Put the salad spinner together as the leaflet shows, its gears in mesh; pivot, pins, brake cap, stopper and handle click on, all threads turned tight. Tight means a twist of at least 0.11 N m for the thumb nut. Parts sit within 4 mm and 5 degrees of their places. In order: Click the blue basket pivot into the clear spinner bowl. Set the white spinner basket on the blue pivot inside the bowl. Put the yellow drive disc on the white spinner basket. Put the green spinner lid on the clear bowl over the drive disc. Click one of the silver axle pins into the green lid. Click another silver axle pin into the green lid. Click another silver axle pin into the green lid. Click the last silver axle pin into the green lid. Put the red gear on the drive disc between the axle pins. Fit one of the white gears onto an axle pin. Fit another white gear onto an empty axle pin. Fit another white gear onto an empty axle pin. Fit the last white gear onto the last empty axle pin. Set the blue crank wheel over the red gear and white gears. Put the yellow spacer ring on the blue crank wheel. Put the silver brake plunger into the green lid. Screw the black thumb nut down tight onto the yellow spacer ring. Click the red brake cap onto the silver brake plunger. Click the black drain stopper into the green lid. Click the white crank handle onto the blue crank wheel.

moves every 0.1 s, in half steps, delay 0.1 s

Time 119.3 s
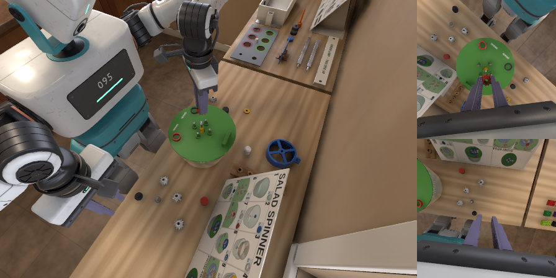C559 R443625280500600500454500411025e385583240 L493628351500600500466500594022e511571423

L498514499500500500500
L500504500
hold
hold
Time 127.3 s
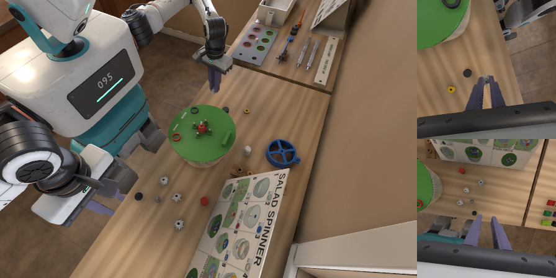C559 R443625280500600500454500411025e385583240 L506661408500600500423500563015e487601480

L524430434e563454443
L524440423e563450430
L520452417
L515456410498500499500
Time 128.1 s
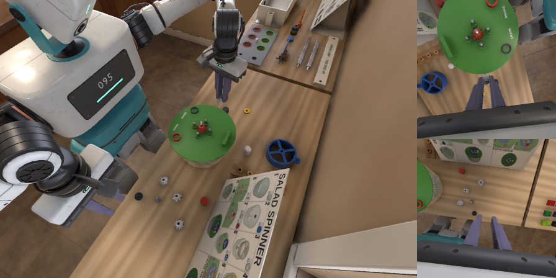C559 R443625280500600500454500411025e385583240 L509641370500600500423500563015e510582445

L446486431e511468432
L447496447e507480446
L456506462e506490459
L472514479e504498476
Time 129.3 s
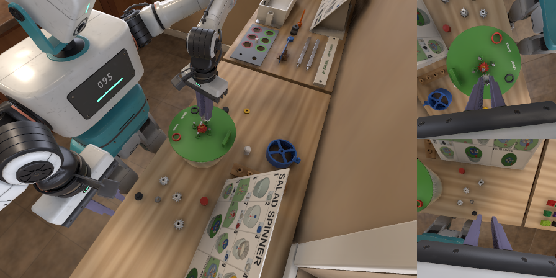C559 R443625280500600500454500411025e385583240 L496643357500600500423500564015e512577430

L502518501
L501518503
L499518502
L500516500
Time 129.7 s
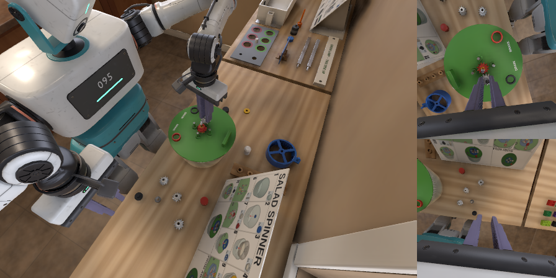C559 R443625280500600500454500411025e385583240 L496646357500600500423500564015e513579431

L500508500
hold
hold
L500508500
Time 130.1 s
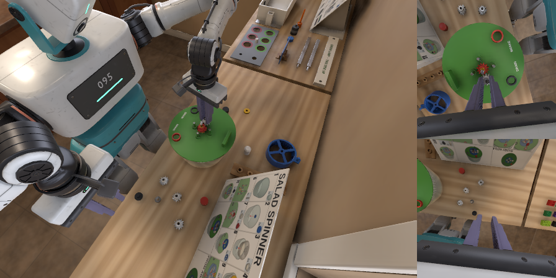C559 R443625280500600500454500411025e385583240 L496648357500600500423500564015e513580431

L500514500500500500511
L500510500
hold
hold
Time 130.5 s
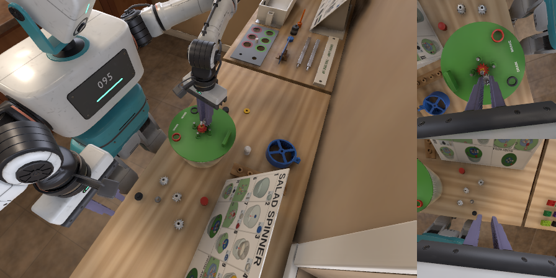C559 R443625280500600500454500411025e385583240 L496650357500600499423501564015e514581430

hold
hold
R502502501500500500515 L500496500
R512512508 L504484500500498500500
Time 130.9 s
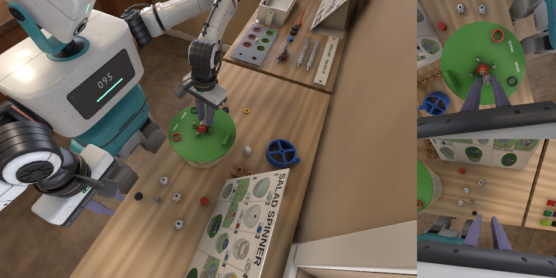C559 R443625280500600500454500411025e385583240 L496650357500600500423500564026e514581430

R526526516 L514472502498494499540
R540544527 L537472510497484501540
R549558538 L561476517499470502540e492494532
R553568544 L582478522497452503540e491496535
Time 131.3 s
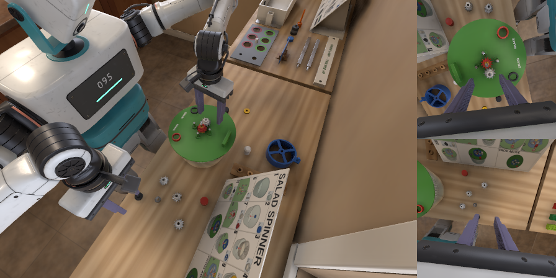C559 R451635286499600500454499411040e394585241 L504644359500600498415501553087e512579435

R548574548 L595480523495440502540
R536576556 L598486525496434500522
R525578560e554522516 L598488525496430500500
R512580560e548526515 L595488523494430499500
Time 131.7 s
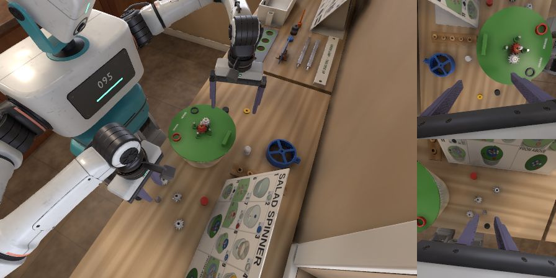C559 R459649297499600500454499411040e405588243 L523641364500600495401500513128e511580440

R499578561e544530515 L592488524495430498500
R488576560e539528516 L595488523495430498500
R484572554e536530517 L595488523495430498500
R485562542 L597492524495434496500
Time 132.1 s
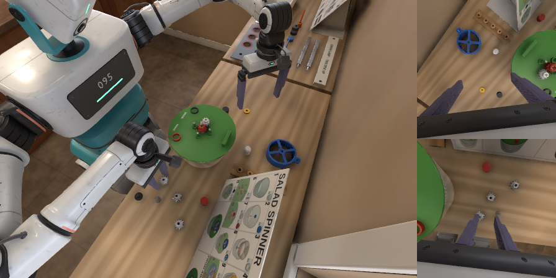C559 R458669311500600500454499411040e418596248 L547638370504599491412499453128e511581443

R489552530 L595496523496440494500
R493540516 L581502519497454497500
R497528507 L565508516499468497500e505498480
R499514502 L542516510499480497500
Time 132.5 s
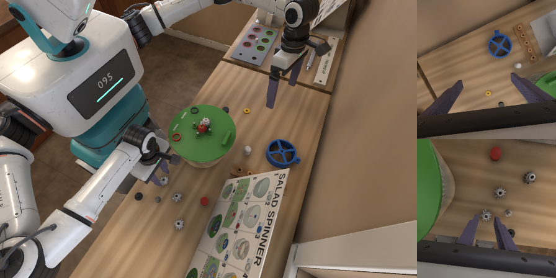C559 R456678316500600500454500411040e421601250 L563638374509599491433499426128e512581440

L523516504499492497500
L510512502501498498500
hold
hold
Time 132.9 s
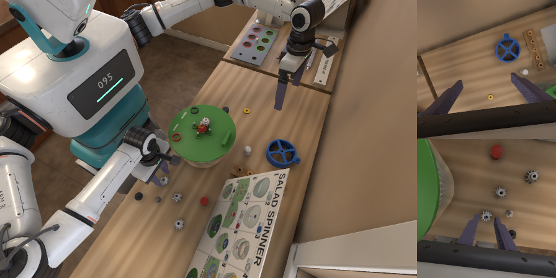C559 R456679316500600500454500411040e421602250 L568640375511599492439500421128e512582438

hold
hold
hold
R500514500
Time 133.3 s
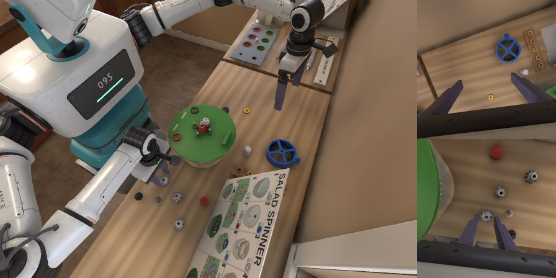C559 R456679316500600500454500411040e421602250 L568640375511599492438500421128e512582438

R502526501
R502528501
R500522500
R500512500
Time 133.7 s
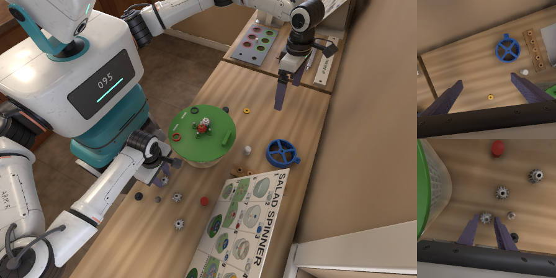C559 R456684316500600500454500411040e422605250 L568640375511599492438500421128e512582438

hold
hold
R500500500500500500460
hold
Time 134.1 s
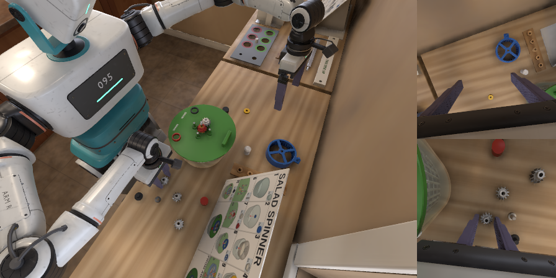C559 R456685316500600500454500411040e422605250 L568640375511599492438500421128e512582438

hold
hold
hold
hold
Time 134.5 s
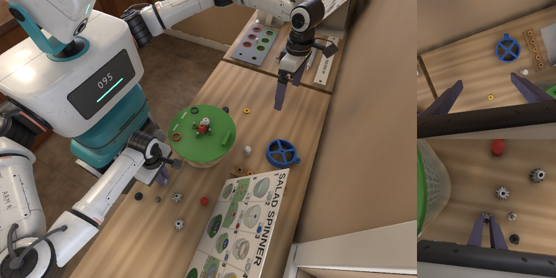C559 R456685316500600500454500411016e422605250 L568640375511599492438500421128e512582438

hold
hold
R500480500
R500458500
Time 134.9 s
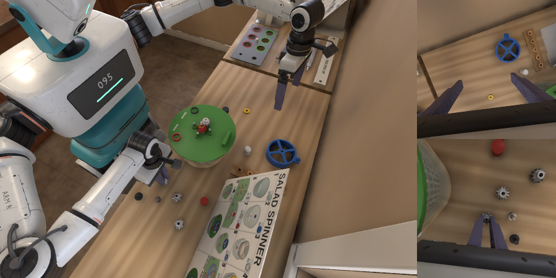C559 R456684316500600500454500411016e422605250 L568640375511599492438500421128e512582438

R501436503
R503420503
R507410508
R510406516
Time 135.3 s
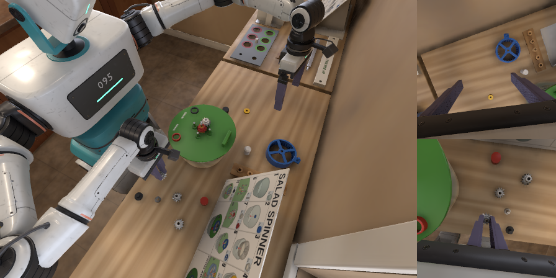C559 R457669316500600500454500411016e421598250 L568640375511599492438500421128e512582438

R516406523500500500500e517444521
R522412528e522446528
R528424535e530454536
R534436542
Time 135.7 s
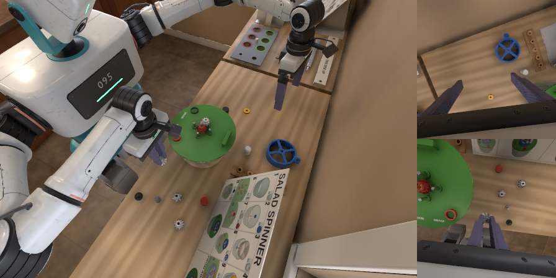C559 R461648322500600500454500411016e425586254 L568640375511599492438500421128e512582438

R540452551
R546466558
R553478568
R557488572
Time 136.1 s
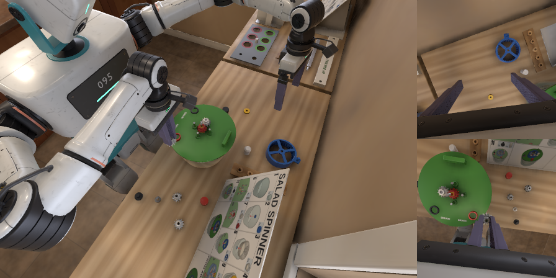C559 R470638334500600500454500411016e435579266 L568640375511599492438500421128e512582438

R557496572
R553504566
R545512556
R534518542
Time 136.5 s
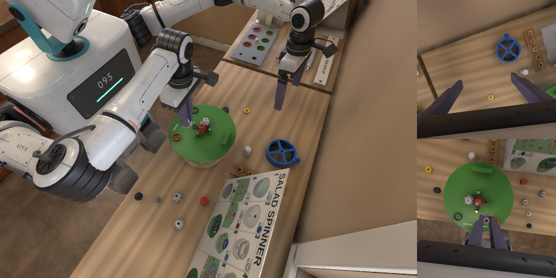C559 R483638351499600500454499411016e447579286 L568640375511599492438500421128e512582438

R520522524
R509522509
R502514501
hold
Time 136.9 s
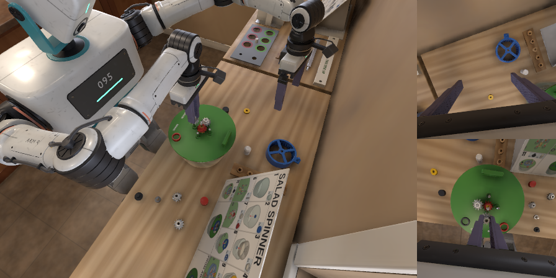C559 R486642354500600500454500411016e449581289 L568640375511599492438500421128e512582438

hold
hold
R500506500
R501514503500498500500
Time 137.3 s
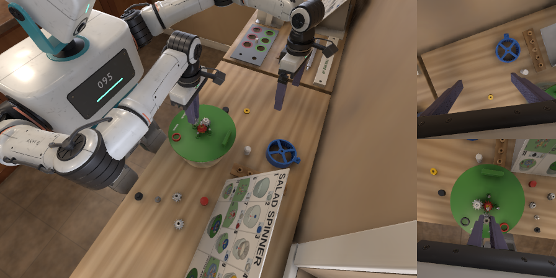C559 R486643354500600500454500411016e449581289 L568640375511599492438500421128e512582438

R501518503
R500518500
R500518500
R500516500
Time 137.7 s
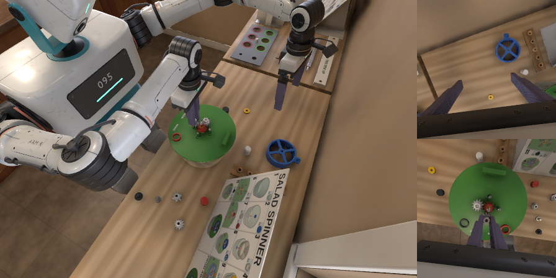C559 R486646354500600500455500411016e449583289 L568640375511599492438500421128e512582438

R500508500
hold
R500500500
hold
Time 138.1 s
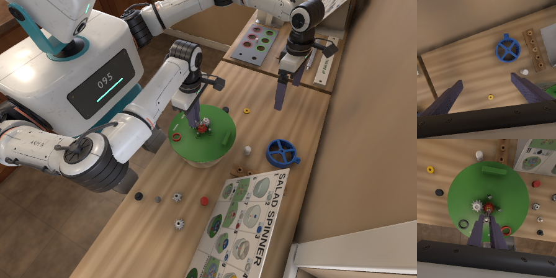C559 R486648354500600500455500411016e449584288 L568640375511599492438500421128e512582438

R500502500
R500508500e498496499
R500512500500500500510
R500508500
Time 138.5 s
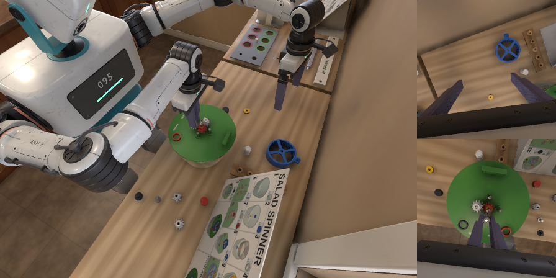C559 R486649354500600500455500411016e449583288 L568640375511599492438500421128e512582438

hold
hold
R500498500
R500480500
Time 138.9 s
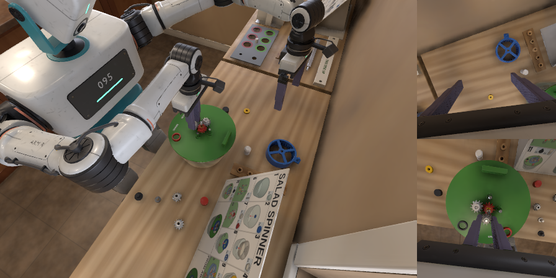C559 R486650354500600500455500411026e449584288 L568640375511599492438500421128e512582438

R500462496500500500514
R494450484
R490446469
R483462446
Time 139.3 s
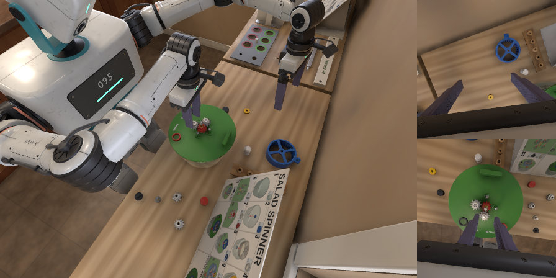C559 R485641352500600500455500411040e448580287 L568640375511599492438500421128e512582438

R479484426
R473506415
R471520410
R472532408
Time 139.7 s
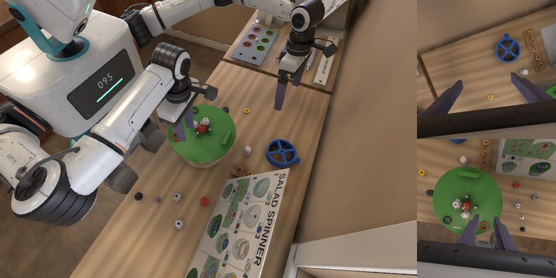C559 R480639335501600500455501411040e441579274 L568640375511599492438500421128e512582438

R471540410
R473548415
R475556420e446530445
R478566428e449532453
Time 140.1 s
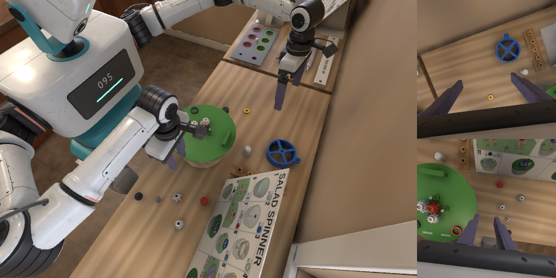C559 R474649315501600501455501411040e429586257 L568640375511599492438500421128e512582438

R482574439e455538460
R487580452
R489582466
R494574480
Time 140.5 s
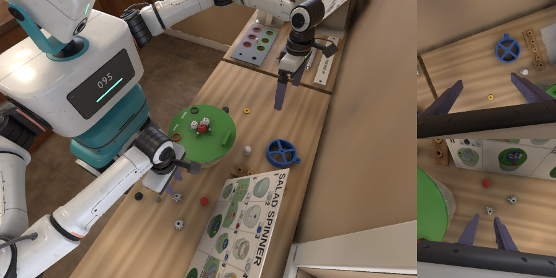C559 R470666303500600500455500411040e419595248 L568640375511599492438500421128e512582438

R498560490
R499542497
R498528499
R500514500
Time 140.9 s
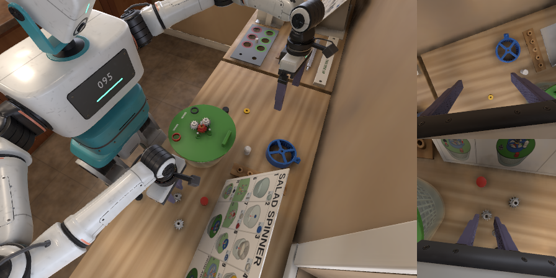C559 R469678301500600500455500411040e417602247 L568640375511599492438500421128e512582438

hold
hold
hold
R500512500
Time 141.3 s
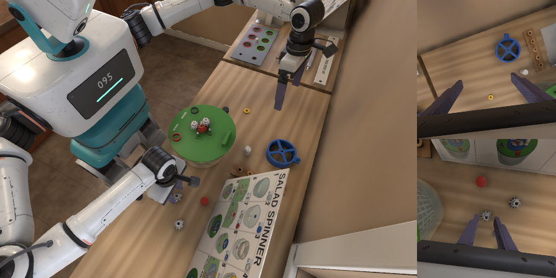C559 R469679301500600500455500411040e417603247 L568640375511599492438500421128e512582438

R500526500
R499528502
R500520500
R500510500
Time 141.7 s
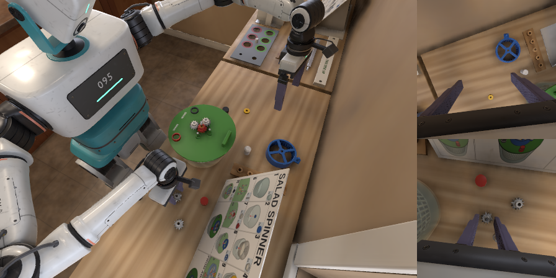C559 R469684301500600500455500411040e417605247 L568640375511599492438500421128e512582438

hold
R500500500
R500500500500500500460
hold
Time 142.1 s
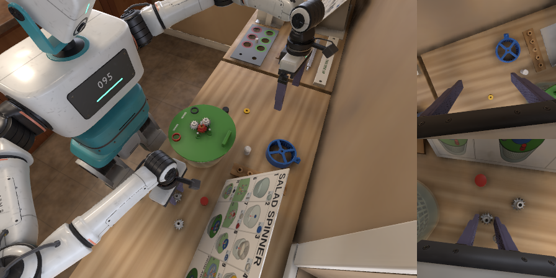C559 R469684301500600500455500411040e417606247 L568640375511599492438500421128e512582438

hold
hold
hold
hold
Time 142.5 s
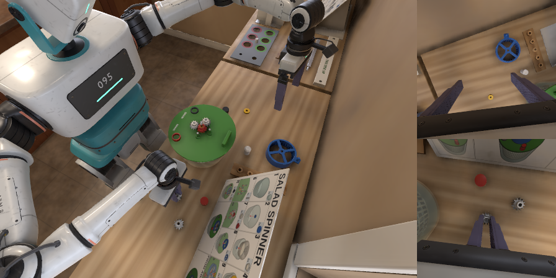C559 R469684301500600500455500411016e417606247 L568640375511599492438500421128e512582438

hold
hold
R500480500
R500458500
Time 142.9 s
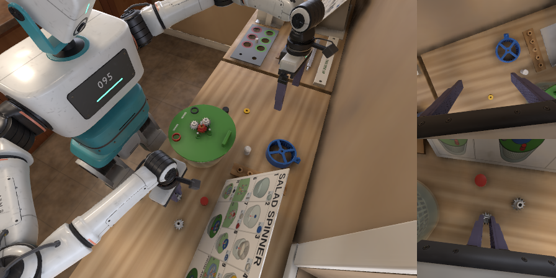C559 R469684301500600500455500411016e417606247 L568640375511599492438500421128e512582438

R503436503
R507420510
R511410518e515450511
R516408527499502502500e524446520
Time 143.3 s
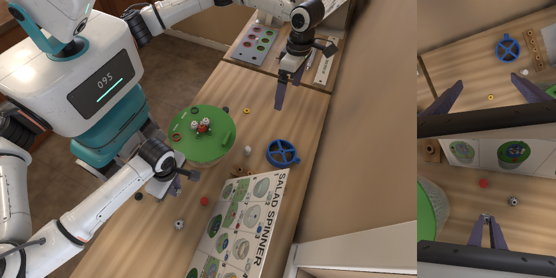C559 R471666303501600500455500411016e419596248 L568640375511599492438500421128e512582438

R523412537500504500500
R529420546
R536430556500502500500
R542438563500502500500
